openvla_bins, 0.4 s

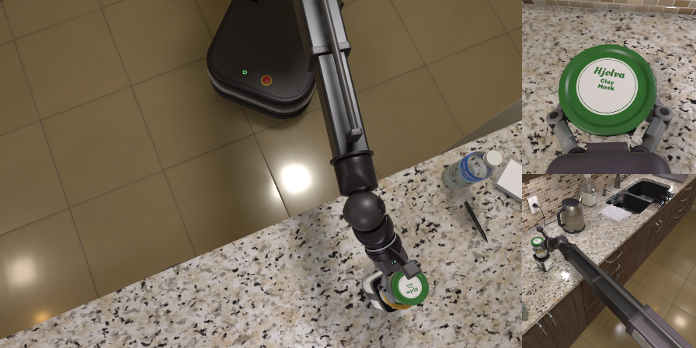R 287 227 887, 50 82 29, -83 55 -12, 61. Camera 2020, 0 -22 -98

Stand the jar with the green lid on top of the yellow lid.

126 137 131 135 123 128 193
